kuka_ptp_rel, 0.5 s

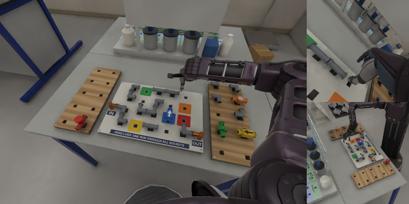R joints 81 63 -99 104 43 -63 81, 534 -305 75, 1 0 -100, 91 -41 1, 32, tips 13 8 105, 13 70 105, 6 37 62, -9 34 55, -18 33 49. Torso joints 643. Base. Head -18 53. Camera 122 -26 559, 58 -19 -79, -31 -95 0

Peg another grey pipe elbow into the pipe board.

PTP_REL {A1 0.17, A2 10.28, A3 -0.37, A4 -18.27, A5 30.57, A6 24.04, A7 -53.93}
GRIP(32.0)
SET_thumb({thumb_x -0.1, thumb_y 0.9, thumb_z 0.0})
